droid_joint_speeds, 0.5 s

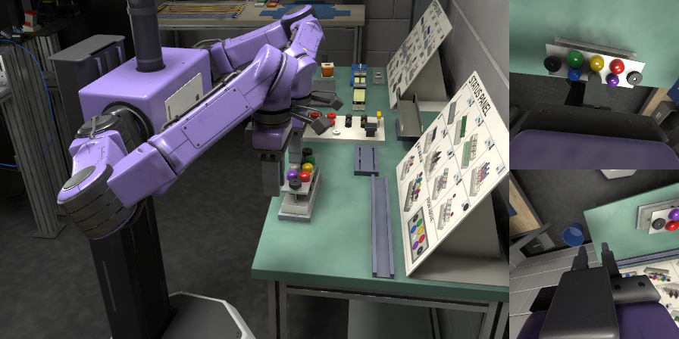R joints 104 63 104 113 -14 -145 -71, 422 -259 182, 0 0 -100, -6 100 0, 28. L joints 113 18 85 103 -35 -106 -59, 399 -19 110, 0 0 -100, 7 -100 0, 0. Torso joints 658. Camera 662 -1039 672, -29 82 -49, 95 31 -4

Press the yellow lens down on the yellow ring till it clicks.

[0.00, 0.00, 0.00, 0.00, 0.00, 0.00, 0.00, 0.70, -0.03, -0.02, -0.02, -0.15, -0.01, -0.04, -0.11, 1.00, 0.000]
